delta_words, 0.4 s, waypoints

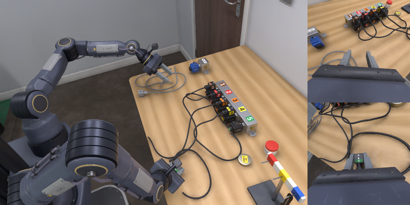R -31 808 474, 38 65 66, 67 30 -68, 27. L -37 723 930, 68 67 -29, -39 0 -92, 46. Camera 835, -10 69 72, 99 15 0

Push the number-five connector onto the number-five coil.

R up 9 away 1 tipnear 1 close 27
